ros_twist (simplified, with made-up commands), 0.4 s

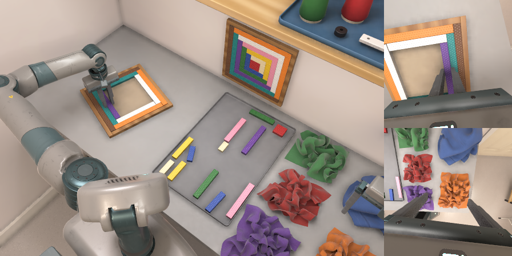R 520 -333 282, 0 0 -100, 0 -100 0, 128. L 405 685 31, 0 0 -100, -98 22 0, 21. Camera -31 -240 1172, 42 41 -81, 70 -72 -1

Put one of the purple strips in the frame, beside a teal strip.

right_twist: {linear: {x: 0.000, y: 0.000, z: 0.000}, angular: {x: 0.00, y: 0.00, z: 0.00}}
right_gripper: {position: 0.128}
left_twist: {linear: {x: -0.001, y: 0.001, z: -0.001}, angular: {x: -0.02, y: 0.01, z: 0.01}}
left_gripper: {position: 0.036}
